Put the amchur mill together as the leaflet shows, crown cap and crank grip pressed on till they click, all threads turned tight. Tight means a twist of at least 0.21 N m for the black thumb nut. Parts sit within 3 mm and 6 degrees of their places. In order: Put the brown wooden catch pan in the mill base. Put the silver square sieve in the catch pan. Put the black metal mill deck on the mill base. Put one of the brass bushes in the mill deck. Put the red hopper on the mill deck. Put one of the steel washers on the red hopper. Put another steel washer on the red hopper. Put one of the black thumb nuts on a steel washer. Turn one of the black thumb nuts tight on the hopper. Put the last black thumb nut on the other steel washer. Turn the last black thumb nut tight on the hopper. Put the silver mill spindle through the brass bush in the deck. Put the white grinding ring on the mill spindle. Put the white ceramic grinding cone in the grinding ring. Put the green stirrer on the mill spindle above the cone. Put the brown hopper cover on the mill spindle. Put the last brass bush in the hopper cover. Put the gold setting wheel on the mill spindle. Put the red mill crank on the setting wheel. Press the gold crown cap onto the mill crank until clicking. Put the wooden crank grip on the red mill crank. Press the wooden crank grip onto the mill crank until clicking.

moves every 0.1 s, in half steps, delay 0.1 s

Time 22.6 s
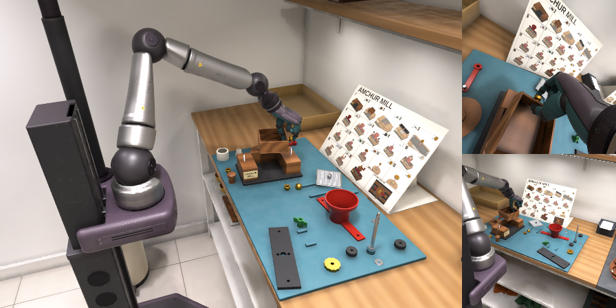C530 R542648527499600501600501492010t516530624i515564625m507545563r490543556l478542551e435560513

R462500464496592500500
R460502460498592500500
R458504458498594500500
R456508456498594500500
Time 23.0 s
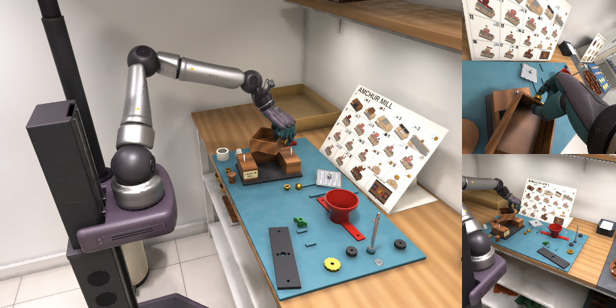C530 R537648521500600501584500445010t516530624i515564625m507545563r490543556l478542551e426575527

R454510456498594502500
R454516456498588502500e522566532
R456522458498580502500
R466532468498560502500
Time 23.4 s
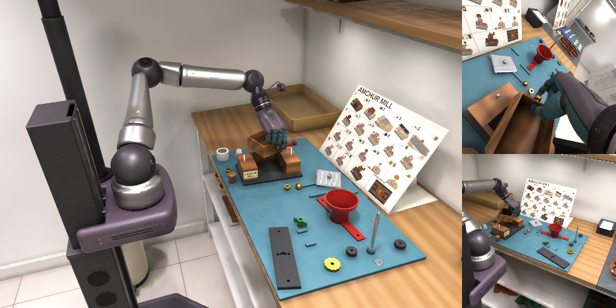C530 R530650514501600501547500412010t516530624i515564625m507545563r490543556l478542551e426586534

R478540478498540504500
R488534488
R494520494500510502500
hold
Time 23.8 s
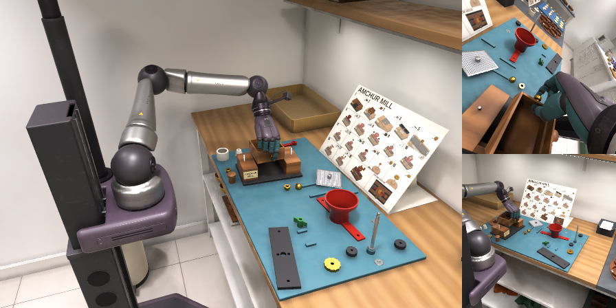C530 R526655510501600500522500402010t516530624i515564625m507545563r490543556l478542551e429592536

hold
hold
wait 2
R500500498t503520494
hold
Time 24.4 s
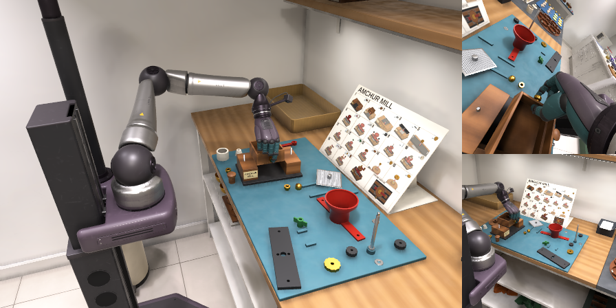C530 R526656510500600500519500402010t516530624i515564625m507545563r490543556l478542551e430593537

hold
hold
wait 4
R500498498502498502500
R504500500504498504500
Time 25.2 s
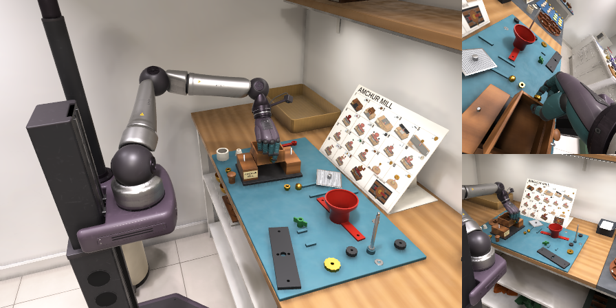C530 R526657510500600500519500402010t517530624i515564625m507545563r490543556l478542551e430593537

R508502502508496506500
R508506502
R504506500
R502508498
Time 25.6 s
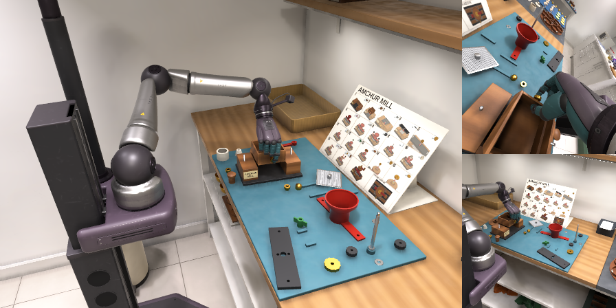C530 R527657511498600502521503402010t517530624i515564625m507545563r490543556l478542551e432592536

R500506498
R500506498t501520493
R498504498
R498504498
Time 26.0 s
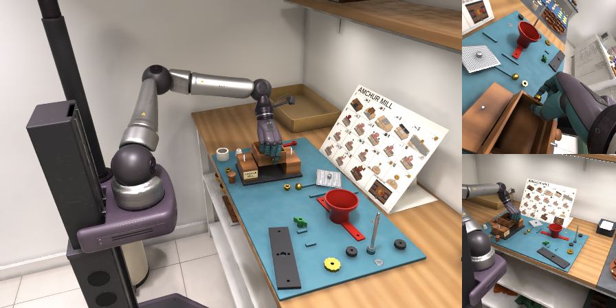C530 R527658511497600503521503402010t517530624i515564625m507545563r490543556l478542551e433592536

R498504498
R498506498
R498510498
R498512496
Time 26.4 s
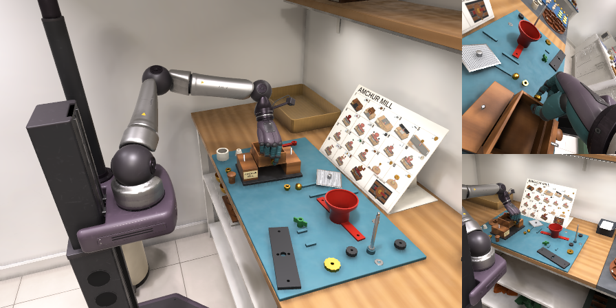C530 R527660511497600503521503402010t517530624i515564625m507545563r490543556l478542551e432593536

R500514496
R500514496
R500514498
R498516498
